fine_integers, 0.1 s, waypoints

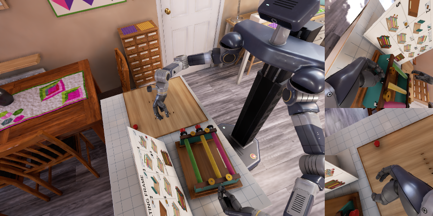R 584 -152 967, 1 76 -65, 47 -58 -66, 42, tips 15 18 125, 24 76 125, 7 75 125, -10 40 66, -21 39 59. L 562 308 949, -23 -97 -9, -76 12 64, 0, tips 16 -55 120, 27 -50 123, 4 -46 120, -10 -42 60, -21 -41 54. Base. Camera 805 379 1715, -25 -60 -76, -87 49 -10
58426,-15239,96670,-22289,-5587,-2646,4221,1477,1833,12472,2412,7576,12547,658,7531,12513,-957,4040,6602,-2142,3917,5916,56164,30805,94943,14302,-8898,4863,0,1581,-5463,12048,2698,-4996,12307,418,-4617,12048,-982,-4174,6006,-2114,-4062,5431,0,0,0

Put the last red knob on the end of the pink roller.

62462,-17471,97501,-23810,-7617,-2188,4271,1493,1835,12478,2408,7582,12544,661,7512,12508,-960,4048,6571,-2095,3949,5835,56132,30793,94884,14319,-8885,4893,0,1124,-4337,12412,2738,-5098,12312,407,-5030,12268,-999,-4173,5835,-2108,-4065,5416,37,62,2
